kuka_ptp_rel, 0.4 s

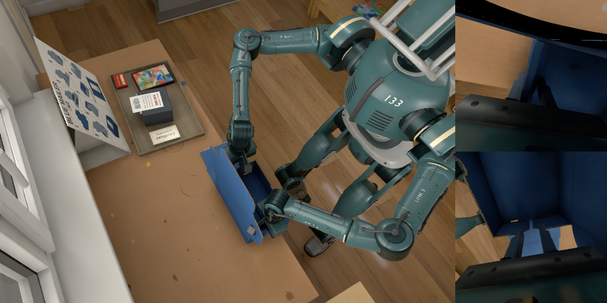R joints 86 29 -101 90 87 -77 -29, 484 -109 75, 0 1 -100, 100 1 0, 32. L joints 80 27 -102 85 82 -73 59, 492 114 23, 1 0 -100, -2 -100 0, 28. Torso joints 398. Base. Camera 865 382 1156, -30 -44 -85, -87 48 6

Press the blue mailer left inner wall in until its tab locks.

R: PTP_REL {A1 0.02, A2 -0.04, A3 -0.01, A4 0.03, A5 -0.01, A6 -0.03, A7 0.07}
R: GRIP(32.6)
L: PTP_REL {A1 0.10, A2 1.36, A3 0.10, A4 0.82, A5 -0.17, A6 0.02, A7 -0.14}
L: GRIP(12.4)
